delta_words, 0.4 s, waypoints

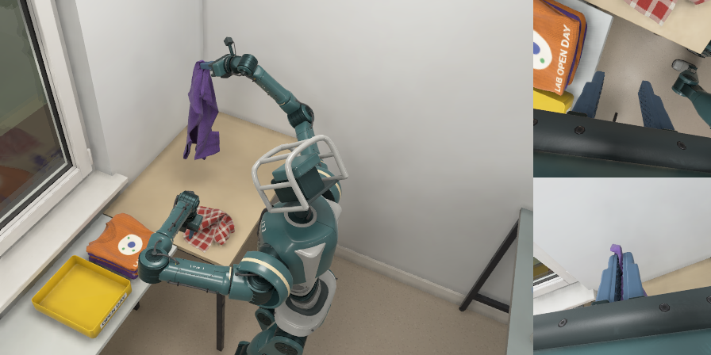R -160 1008 1605, -77 38 51, 57 4 82, 5. L -202 1437 1138, -13 98 13, 95 16 -26, 44. Base. Camera 1649, 5 70 71, 100 -7 0

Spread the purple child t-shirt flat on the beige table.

R away 1 tipaway 0 open 1 L right 0 tipaway 0 B499438534
